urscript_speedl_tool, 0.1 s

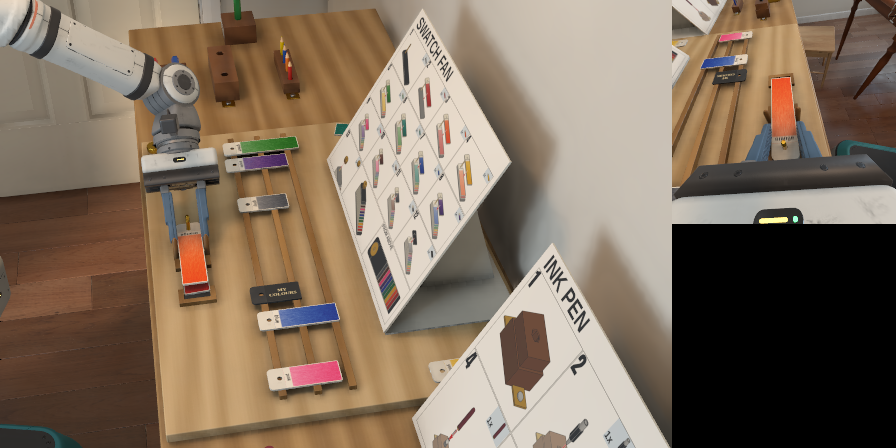R -217 964 1216, 15 65 -75, -98 2 -19, 35. Camera 1003, 0 61 79, 100 0 0

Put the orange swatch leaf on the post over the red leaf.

speedl(in_tool([-0.012, -0.003, 0.014, -0.04, -0.02, -0.05]), a=5)
rq_move(151)
